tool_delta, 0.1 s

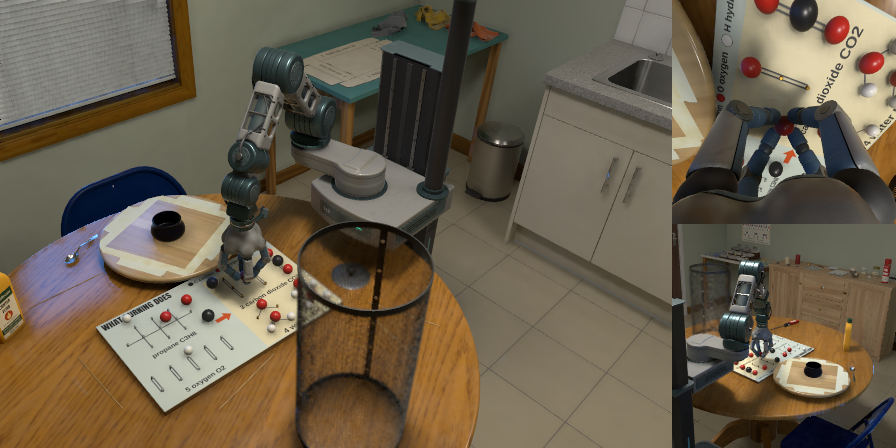R -183 1066 1179, -1 100 0, 31 0 -95, 20, tips 0 -19 156, 20 0 157, 0 20 157, -20 0 156. Base. Camera 1135, 3 60 80, 100 -5 0

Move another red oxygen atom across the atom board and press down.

R541497503500501500485t500516491i472500483m500473484r527500484 B500500500
